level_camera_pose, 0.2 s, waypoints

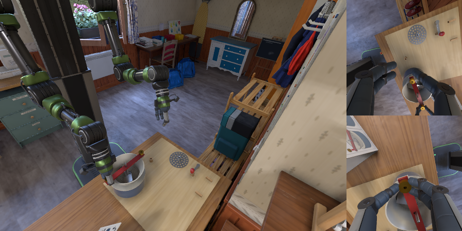R -238 676 388, -6 100 4, -61 -7 79, 16, tips 0 -18 145, 12 16 146, -12 16 145. L -20 541 637, -2 100 4, 43 5 -90, 32, tips 0 25 145, 12 -24 147, -12 -24 146. Base. Camera 1654, 4 62 78, 100 -7 0
R440669347494600504439493579016t500500500i500500500m500500500 L495635409498600504543505410032t500500500i500500500m500500500 B500500500

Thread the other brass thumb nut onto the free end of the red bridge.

R440669347494600504439493579001t500515494i500486494m500488495 L494637408498600505542505409031
